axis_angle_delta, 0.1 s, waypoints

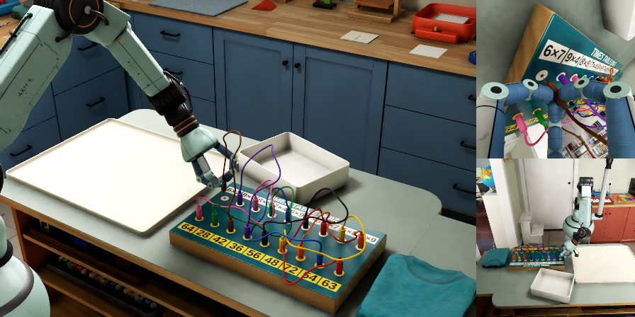R 476 -216 876, -1 -64 -76, 1 -76 64, 10, tips 0 -12 129, 12 6 130, -12 6 130. Base. Camera -552 -984 1669, 71 50 -49, 57 -82 -2

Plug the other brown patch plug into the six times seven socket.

position: 0.0 0.0 -0.2; rotation: 0.76 0.14 -0.63 0.7; gripper: 0.0; thumb: 0.0 0.1 0.0; index: -1.2 -0.2 -0.8; middle: 1.2 -0.2 -0.8
base: 0.1 0.0 0.0
